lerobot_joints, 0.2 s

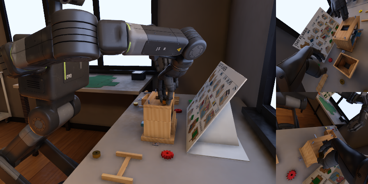R joints 109 24 -105 69 141 -81 -86, 508 -75 167, 0 -1 -100, -56 83 -1, 18, tips 16 31 124, 24 63 125, 6 65 125, -10 40 61, -21 39 55. L joints 116 73 -94 120 92 -65 17, 446 254 222, 0 0 -100, -85 53 0, 26, tips 15 -26 124, 24 -67 125, 6 -67 125, -10 -40 66, -22 -39 59. Torso joints 225. Base. Camera 574 -701 377, -25 93 -28, 97 25 -2
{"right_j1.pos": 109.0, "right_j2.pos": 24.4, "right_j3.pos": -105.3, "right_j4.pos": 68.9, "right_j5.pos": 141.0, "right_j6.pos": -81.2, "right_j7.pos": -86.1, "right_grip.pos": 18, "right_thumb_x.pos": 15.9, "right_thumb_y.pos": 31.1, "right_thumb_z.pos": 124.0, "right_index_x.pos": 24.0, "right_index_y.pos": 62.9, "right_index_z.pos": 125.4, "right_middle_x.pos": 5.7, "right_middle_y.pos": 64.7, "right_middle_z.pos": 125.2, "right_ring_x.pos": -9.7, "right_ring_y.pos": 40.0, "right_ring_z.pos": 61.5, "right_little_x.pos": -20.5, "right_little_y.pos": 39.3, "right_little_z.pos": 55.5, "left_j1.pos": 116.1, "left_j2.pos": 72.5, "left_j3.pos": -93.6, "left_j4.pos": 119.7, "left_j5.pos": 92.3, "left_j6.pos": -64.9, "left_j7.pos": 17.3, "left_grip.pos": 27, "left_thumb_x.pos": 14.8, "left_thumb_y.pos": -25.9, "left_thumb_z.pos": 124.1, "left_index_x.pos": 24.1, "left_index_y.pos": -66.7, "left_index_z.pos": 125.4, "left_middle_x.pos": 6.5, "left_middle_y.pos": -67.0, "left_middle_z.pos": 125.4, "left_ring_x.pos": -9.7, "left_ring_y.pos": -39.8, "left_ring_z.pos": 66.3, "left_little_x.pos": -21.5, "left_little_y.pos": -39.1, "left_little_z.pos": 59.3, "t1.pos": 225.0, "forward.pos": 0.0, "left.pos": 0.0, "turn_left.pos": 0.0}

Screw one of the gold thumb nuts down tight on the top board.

{"right_j1.pos": 113.1, "right_j2.pos": 33.2, "right_j3.pos": -108.9, "right_j4.pos": 84.3, "right_j5.pos": 135.8, "right_j6.pos": -59.4, "right_j7.pos": -58.0, "right_grip.pos": 3, "right_thumb_x.pos": 16.2, "right_thumb_y.pos": 41.9, "right_thumb_z.pos": 120.4, "right_index_x.pos": 22.5, "right_index_y.pos": 55.2, "right_index_z.pos": 123.0, "right_middle_x.pos": 6.0, "right_middle_y.pos": 57.7, "right_middle_z.pos": 122.1, "right_ring_x.pos": -9.7, "right_ring_y.pos": 40.0, "right_ring_z.pos": 58.5, "right_little_x.pos": -20.3, "right_little_y.pos": 39.3, "right_little_z.pos": 54.3, "left_j1.pos": 115.9, "left_j2.pos": 72.5, "left_j3.pos": -93.7, "left_j4.pos": 119.6, "left_j5.pos": 92.2, "left_j6.pos": -64.8, "left_j7.pos": 17.2, "left_grip.pos": 27, "left_thumb_x.pos": 14.7, "left_thumb_y.pos": -25.8, "left_thumb_z.pos": 124.1, "left_index_x.pos": 24.0, "left_index_y.pos": -66.0, "left_index_z.pos": 125.5, "left_middle_x.pos": 6.5, "left_middle_y.pos": -67.0, "left_middle_z.pos": 125.4, "left_ring_x.pos": -9.7, "left_ring_y.pos": -39.8, "left_ring_z.pos": 66.4, "left_little_x.pos": -21.4, "left_little_y.pos": -39.2, "left_little_z.pos": 59.3, "t1.pos": 225.8, "forward.pos": 0.0, "left.pos": 0.1, "turn_left.pos": 0.0}
